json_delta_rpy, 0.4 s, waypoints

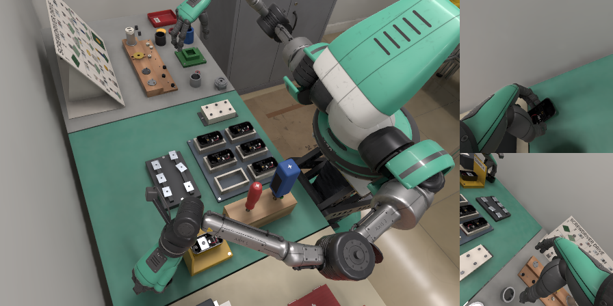R 436 -454 1001, 1 0 -100, 97 25 1, 93, tips 16 -7 124, 24 101 125, 6 101 125, -10 40 66, -21 39 59. L 761 121 832, -10 -3 -99, -95 -31 10, 36, tips 15 -22 124, 23 -72 125, 6 -72 125, -10 -40 61, -21 -40 55. Base. Camera 775 337 1584, -35 -49 -80, -89 45 11

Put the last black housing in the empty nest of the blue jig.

{"right": {"position": {"x": -0.4, "y": 0.0, "z": 0.2}, "rotation": {"roll": 0.0, "pitch": -0.1, "yaw": 0.1}, "thumb": {"thumb_x": 0.0, "thumb_y": -0.7, "thumb_z": -0.1}, "middle": {"middle_x": 0.0, "middle_y": 0.2, "middle_z": 0.0}, "ring": {"ring_x": 0.0, "ring_y": -0.1, "ring_z": 0.4}, "little": {"little_x": 0.5, "little_y": 0.6, "little_z": -0.6}}, "left": {"position": {"x": -0.9, "y": -0.9, "z": 87.2}, "rotation": {"roll": 0.0, "pitch": -0.1, "yaw": 0.0}, "grip": 0.22, "thumb": {"thumb_x": 1.0, "thumb_y": -15.7, "thumb_z": -3.9}, "index": {"index_x": -0.9, "index_y": 8.0, "index_z": -1.3}, "middle": {"middle_x": -0.1, "middle_y": 9.0, "middle_z": -2.5}, "ring": {"ring_x": 0.1, "ring_y": -1.0, "ring_z": -4.5}, "little": {"little_x": 0.0, "little_y": 0.0, "little_z": -2.0}}, "base": {"forward": 0.1, "left": 0.0, "turn_left": 0.0}}
